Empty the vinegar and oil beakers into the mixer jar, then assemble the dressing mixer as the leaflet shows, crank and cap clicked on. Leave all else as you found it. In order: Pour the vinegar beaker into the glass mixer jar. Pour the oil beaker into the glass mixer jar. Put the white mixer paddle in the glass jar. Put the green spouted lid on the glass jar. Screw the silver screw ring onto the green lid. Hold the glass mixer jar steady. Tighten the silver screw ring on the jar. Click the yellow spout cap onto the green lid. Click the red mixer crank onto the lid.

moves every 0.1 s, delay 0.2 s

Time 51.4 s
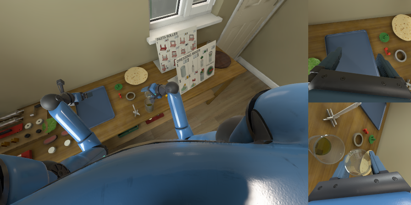C562 R483657353437573529441432543052e544652269 L381650344494577564600500510094e427649255

R517503504472534505500
R516505512477533509500
R517508520482532512500
R517511527486532514500
R517517530487532515500
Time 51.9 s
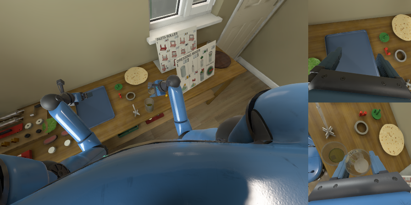C562 R493660358445579526493464593052e543651274 L381649344494577564600500510094e427649255

R516526529488532515500
R514536525489531514500
R512545521489529513500
R509545515491522510500
R505538507495513506500
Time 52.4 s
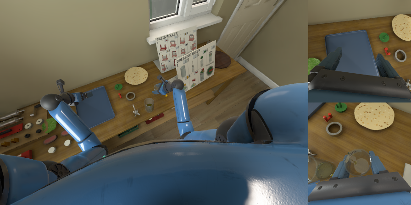C562 R501677373444572541553493584052e546652271 L381649344494577564600500510094e427649255

R502527502499506502500
R500518500
R500510500
R500503500500500500500
hold
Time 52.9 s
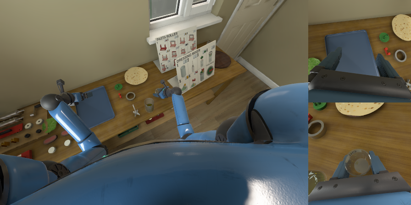C562 R502691375446571545564500577052e546652269 L381649344494577564600500510094e427649255

hold
hold
hold
hold
hold
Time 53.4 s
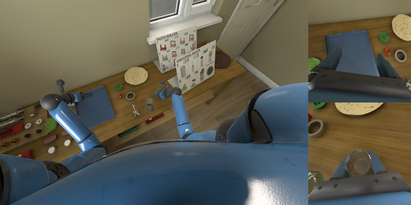C562 R502691375446571545564500577052e546652269 L381649344494577564600500510094e427649255

hold
hold
hold
hold
hold
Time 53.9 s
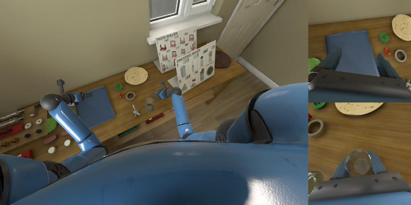C562 R502691375446571545564500577052e546652269 L381649344494577564600500510094e427649255

R500500499500500500524
hold
hold
R500500500
hold
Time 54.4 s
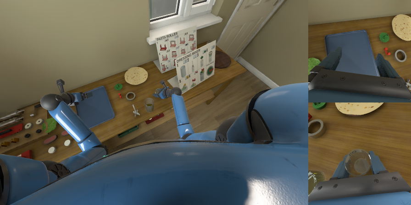C562 R502691375446571545564500577052e546652269 L381649344494577564600500510094e427649255

hold
hold
hold
hold
R502491499 L514501496500506500460
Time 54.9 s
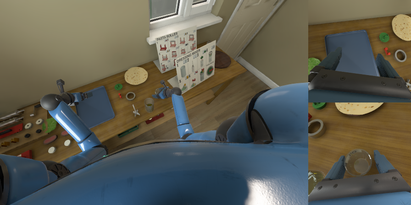C562 R502691375446571545564500577076e546652269 L381649344494577564600500510094e427649255

R504481497 L530502492500512500460
R507470494 L548502487501519500460
R509461493499501500518 L561503483501525499460
R513457492499503499500 L566503481501527499462
R517458491499505499500 L567504481501528499500
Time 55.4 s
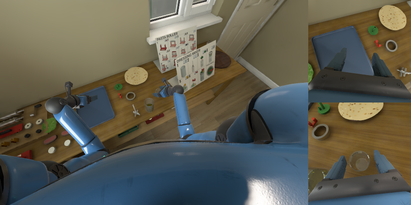C562 R505678373446571545564500577076e546652268 L400651339511576564598500483055e433651248

R521460491498507498500 L567504480501528499500
R523460491497509498500 L567504480501528499500
R523460491497509498500 L567504479500528499500
R523463491497509497500 L563504479500527499500
R518471493498507498500 L551503483501523499500
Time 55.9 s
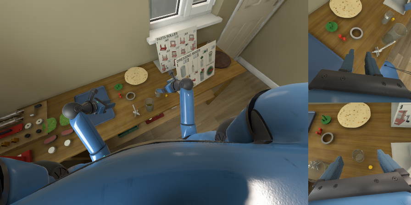C562 R516656368455574550574500567094e547652269 L437653328542575551577500436032e441652238

R512480496498505499500 L537502488501516499500
R506490498 L519501494500509499500
R502497500500501499500 L506500498
hold
hold
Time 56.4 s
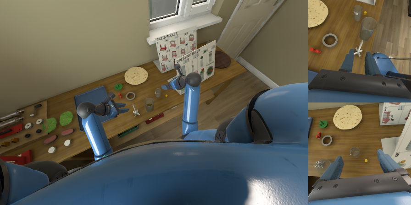C562 R522647365461576551579500561094e547651273 L453654322554574539558500419032e442652235

L514510509
L527520517
L524523514
L514520508
L506512504
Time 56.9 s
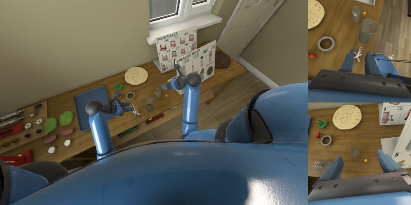C562 R522647365461577551579500561094e547651273 L461661328555574539558500419032e442652234

L501504501
hold
L500500499500499500468
hold
hold
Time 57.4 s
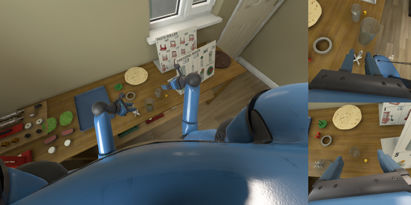C562 R522647365461577551579500561094e547651273 L463664328554574539559500419032e443652233

hold
hold
hold
L500498500
L500490501
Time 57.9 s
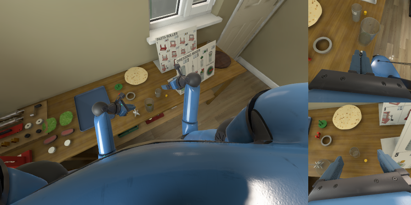C562 R522647365461577551579500561094e547651273 L463664328554574539559500419005e443652233

L501479502501500500500
L503465507505499499500
L505455512509498498500
L508452517509497498500
L510454521506497498500
